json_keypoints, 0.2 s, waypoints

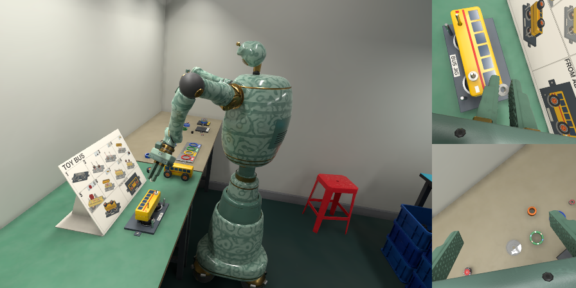R 749 -169 327, 64 3 -77, 4 -100 0, 110. L 126 608 139, -5 59 -80, 100 8 0, 14. Base. Camera -652 1249 720, 54 -75 -37, -78 -62 12
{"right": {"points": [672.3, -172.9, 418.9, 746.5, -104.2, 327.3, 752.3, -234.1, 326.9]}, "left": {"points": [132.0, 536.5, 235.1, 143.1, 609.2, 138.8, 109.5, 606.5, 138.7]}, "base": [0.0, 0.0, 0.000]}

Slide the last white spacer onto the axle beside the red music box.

{"right": {"points": [672.5, -172.9, 418.9, 746.7, -104.2, 327.2, 752.5, -234.1, 326.8]}, "left": {"points": [98.8, 570.1, 238.2, 98.6, 643.5, 142.1, 69.7, 637.6, 142.2]}, "base": [0.1, -0.1, 0.000]}
